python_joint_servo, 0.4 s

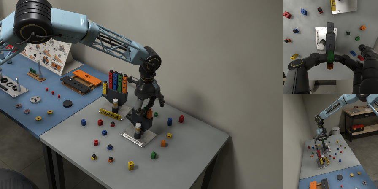R joints 33 46 34 83 -26 57 -28, 824 -155 148, 4 3 -100, 83 56 5, 11, tips 0 -19 157, 30 94 176, 0 16 159, -30 95 176. Torso joints 449. Base. Camera 399 -1164 1022, 30 76 -58, 94 -32 7
arm.servo_j([0.579, 0.811, 0.590, 1.442, -0.458, 0.993, -0.497])
arm.gripper.move(0.011)
arm.move_thumb(0.000, -0.019, 0.157)
arm.move_index(0.030, 0.094, 0.176)
arm.move_middle(0.000, 0.016, 0.159)
arm.move_ring(-0.030, 0.095, 0.176)
torso.move(0.449)
base.move(0.000, 0.000, 0.000)

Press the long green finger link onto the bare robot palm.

arm.servo_j([0.575, 0.824, 0.582, 1.444, -0.463, 0.979, -0.495])
arm.gripper.move(0.000)
arm.move_thumb(0.000, -0.006, 0.150)
arm.move_middle(0.000, -0.005, 0.146)
arm.move_ring(-0.030, 0.094, 0.177)
